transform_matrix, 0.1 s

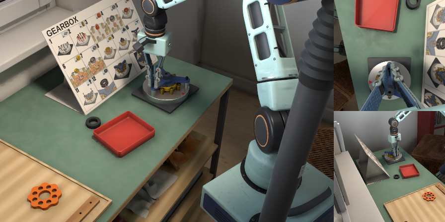R 563 -43 91, 0 0 -100, 87 50 0, 8. Base. Camera -346 660 903, 59 -50 -63, -62 -78 4
matrix: -0.501 0.866 0.000 0.563 0.866 0.501 0.001 -0.043 0.001 0.000 -1.000 0.091; gripper: 0.008
base: 0.000 0.000 0.000

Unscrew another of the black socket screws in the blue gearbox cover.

matrix: -0.501 0.866 -0.002 0.562 0.866 0.501 0.002 -0.042 0.003 0.000 -1.000 0.090; gripper: 0.019
